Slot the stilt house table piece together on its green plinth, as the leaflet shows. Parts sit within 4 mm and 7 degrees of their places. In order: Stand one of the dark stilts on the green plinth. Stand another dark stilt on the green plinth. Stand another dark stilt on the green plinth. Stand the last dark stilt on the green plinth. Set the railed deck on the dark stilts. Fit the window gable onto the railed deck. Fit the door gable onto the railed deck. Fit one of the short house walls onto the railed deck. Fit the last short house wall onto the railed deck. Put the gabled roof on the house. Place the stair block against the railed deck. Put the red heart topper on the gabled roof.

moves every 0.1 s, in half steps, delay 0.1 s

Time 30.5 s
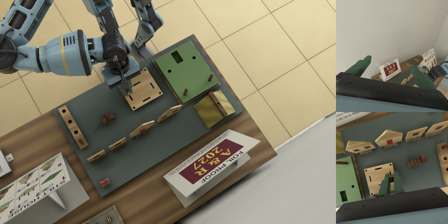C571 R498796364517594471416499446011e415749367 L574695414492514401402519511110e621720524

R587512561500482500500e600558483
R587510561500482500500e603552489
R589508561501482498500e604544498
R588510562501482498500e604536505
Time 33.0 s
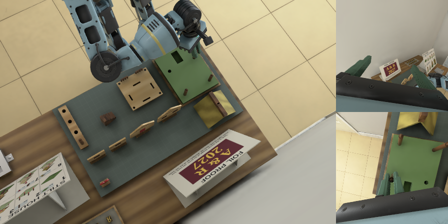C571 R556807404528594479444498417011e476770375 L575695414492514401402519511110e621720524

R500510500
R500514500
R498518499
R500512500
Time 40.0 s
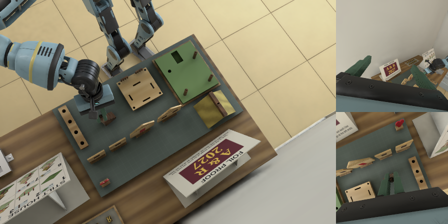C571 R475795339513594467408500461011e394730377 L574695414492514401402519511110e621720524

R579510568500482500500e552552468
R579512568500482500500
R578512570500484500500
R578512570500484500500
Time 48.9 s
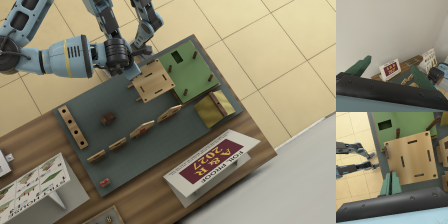C571 R502800385526595516552500415004e410745367 L575695414492514401402519511110e621721523

R586486524
R582498523498500499500
R577502523
R573502522
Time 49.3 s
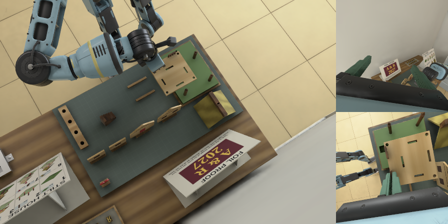C571 R520796390526595516552500415004e431753362 L575695414492514401402519511110e621721523

R561502518
R545500512
R529500508
R517500504
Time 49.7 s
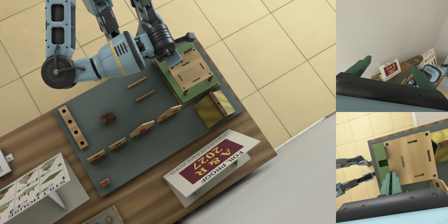C571 R534796394526595515552500415004e446757362 L575695414492514401402519511110e621720523

R506502502
hold
R500502500
hold
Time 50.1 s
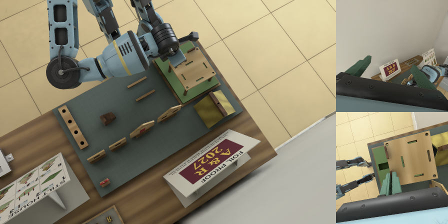C571 R536797395526595515552499415004e449758362 L574695414492514401402519511110e621721524

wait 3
R498506499501498498500
R497514500e493498500
R498514499
R500508500500498500500
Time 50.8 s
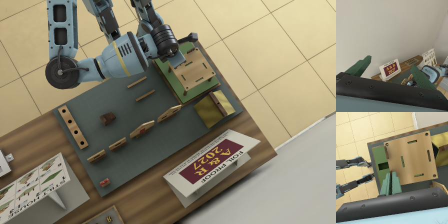C571 R535798395527595516553500415004e448758362 L575695414492514401402519511110e621721524

R500506500
R500508500500500500500
R500510500
R500510500
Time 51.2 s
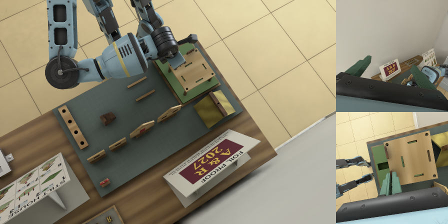C571 R535800395526595516553500415004e447758363 L575695414492514401402519511110e621721524

R500506500
hold
hold
R500500500500500500513
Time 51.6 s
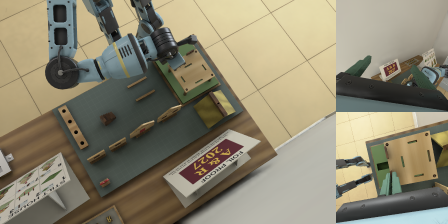C571 R535802395526595516553500415004e447759363 L574695414492514401402519511110e621721524

hold
hold
hold
R500490500
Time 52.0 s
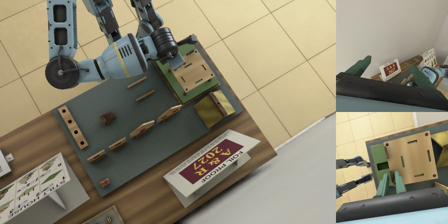C571 R535802395526595516553500415017e447759363 L574695414492514401402519511110e621721524

R500472500
R494460484
R486460454501500498500
R479468426
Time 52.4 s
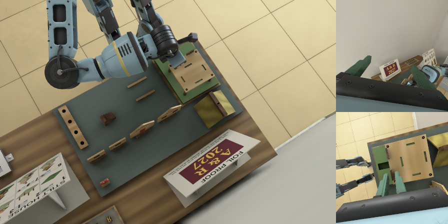C571 R535795392527595516553500415017e445755362 L575695414492514401402519511110e621721524

R474478408501500498500
R470488400501500498500
R469492398502502497500
R469496398
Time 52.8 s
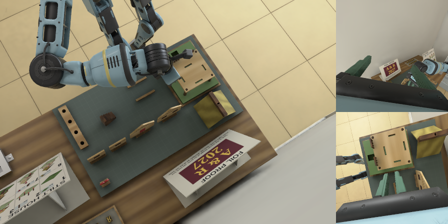C571 R529791372528594518553500415017e435751361 L574695414492514401402519511110e621721524

R469502398501500498500
R473506410501500498509
R480512432
R486512454
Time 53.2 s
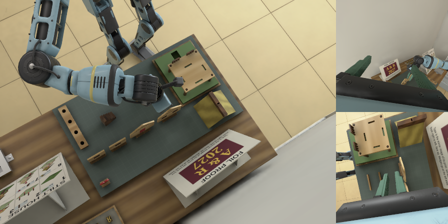C571 R523791353529594519553501415024e432749361 L574695414492514401402519511110e621721524

R493508475498502499500
R498504489
hold
hold
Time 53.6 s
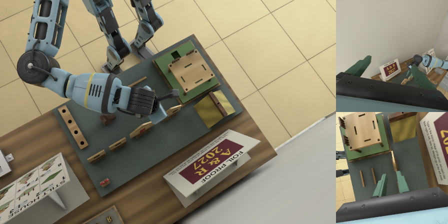C571 R521793347530593519552500415026e431749361 L574695414492514401402519511110e621721524

R500500500
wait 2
R512514494e514500498
R524530490e527506497
R525540496
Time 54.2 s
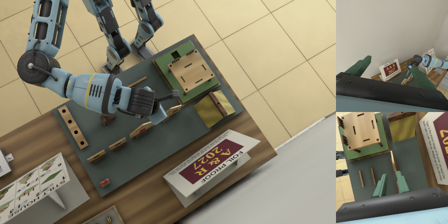C571 R522794346530594518552500415026e432749361 L574695414492514401402519511110e621720524

R518544503
R514546508
R515544510
R513542509
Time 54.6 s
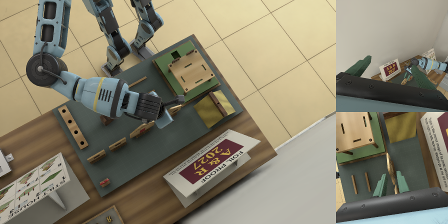C571 R527803346530594519552500415026e437753362 L574695414492514401402519511110e621720524

R511534505
R507520505
R502506501
hold
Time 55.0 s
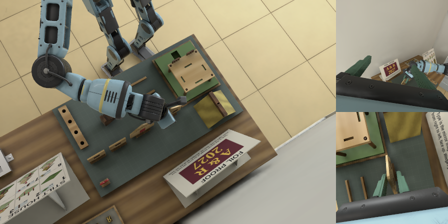C571 R529811348530594518552500415026e439757363 L575695414492514401402519511110e621720524

R500500500500500500474
hold
hold
hold
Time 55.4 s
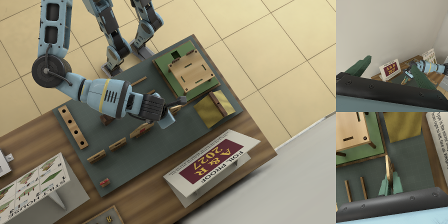C571 R529811348530594519552500415005e439757363 L574695414492514401402519511110e621720524

hold
hold
R500482500
R502464501
R516450516
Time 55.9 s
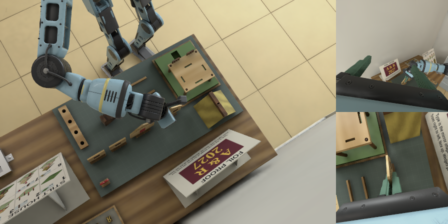C571 R529808348530594518552500415004e439756362 L575695414492514401402519511110e621721524

R530446534
R544442546
R549444552
R555450558e548486495
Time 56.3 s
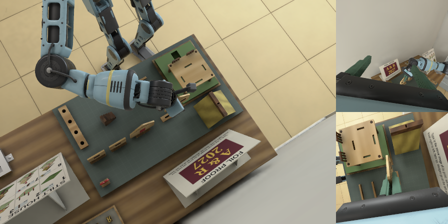C571 R537795357530594518552500415004e445753361 L575695414492514401402519511110e621720524

R558462563e554488496
R560478564
R558490563503498500500
R546498549
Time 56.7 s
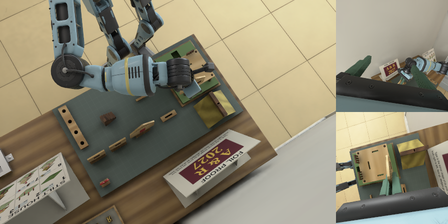C571 R549789369530594518552500415004e454752361 L574695414492514401402519511110e621721523

R533506533
R517508517
R507508507
R502506501
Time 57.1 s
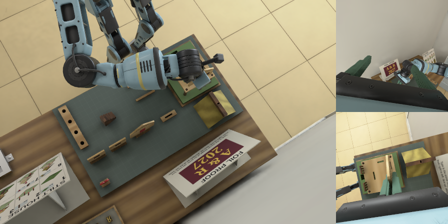C571 R555790375530593519553501415004e462753362 L574695414492514401402519511110e621721523

R500504500
hold
R500502500
hold
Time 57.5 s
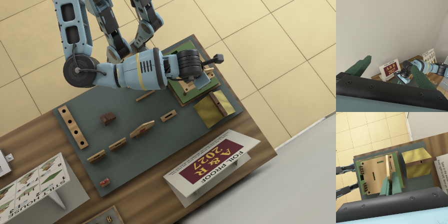C571 R555791375530593519553501415004e462754362 L574695414492514401402519511110e621721524

hold
hold
R499504502497500500500
R499508502
R499510502
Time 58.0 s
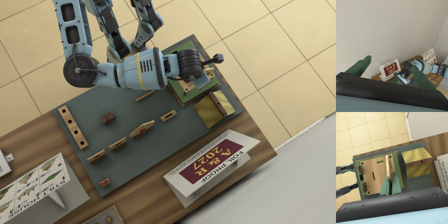C571 R555792375530594518553500415004e462754362 L574695414492514401402519511110e621721524

R498508499
R498508499
R500508500
R500510500
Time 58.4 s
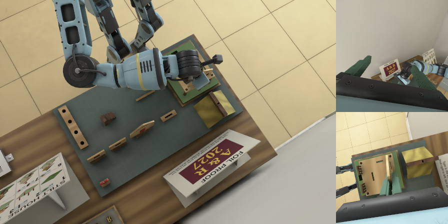C571 R555794375530594518553500415004e461755363 L574695414492514401402519511110e621721524

R500510500
hold
R500502500
hold
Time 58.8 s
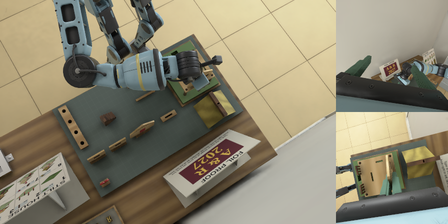C571 R555795375530594518553500415004e461755363 L574695414492514401402519511110e621721524

hold
R500502500500500500513
hold
hold
hold
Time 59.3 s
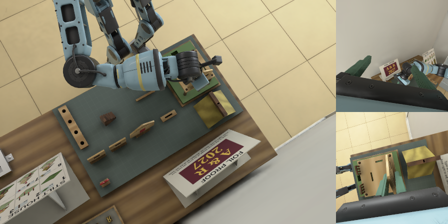C571 R555795375530594518553500415017e461755363 L575695414492514401402519511110e621721524

R500484500
R500456500
R500436500
R498430499
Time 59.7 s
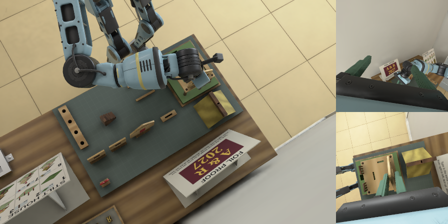C571 R555789375530594518553499415017e462754362 L574695414492514401402519511110e621721524

R482446485
R450472463e453478487
R426494445
R419506438
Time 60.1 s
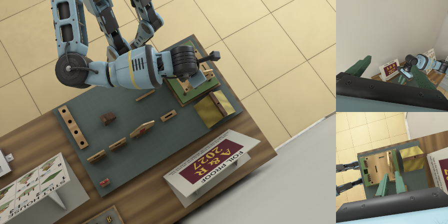C571 R548780370530594518553499415017e458748360 L575695414492514401402519511110e621721524

R419514438
R421516439
R418516440
R416516438
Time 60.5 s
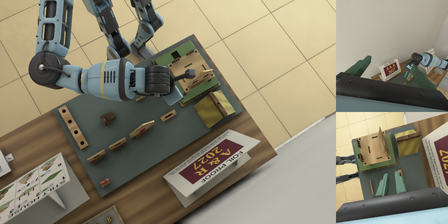C571 R527783355530594518553500415017e436747360 L575695414492514401402519511110e621721524

R419514438
R419516438e440482512
R421518439
R422522440499502502500
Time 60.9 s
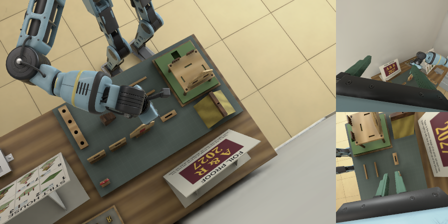C571 R512786343530593519553500415017e425745362 L574695414492514401402519511110e621720524

R433528450499502502509
R452526464
R470522476
R483514486
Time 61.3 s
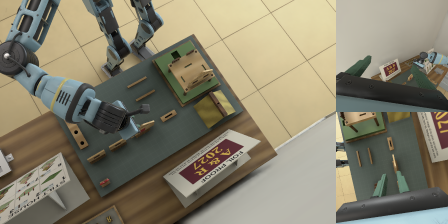C571 R498792333530594518552500415026e417744365 L574695414492514401402519511110e621720524

R492508494
hold
hold
hold
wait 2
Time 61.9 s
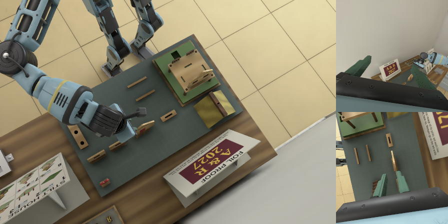C571 R497793332530594518552500415026e416744365 L574695414492514401402519511110e621720524

R512514494
R524530487
R525542493502500501500
R518544503
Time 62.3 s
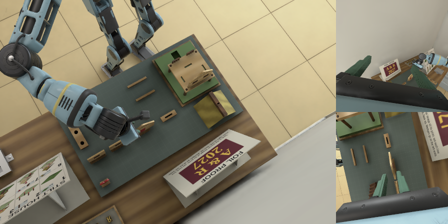C571 R501798331530594519552501415026e420747364 L575695414492514401402519511110e621720524

R514546508
R513544509
R513540509
R511536508
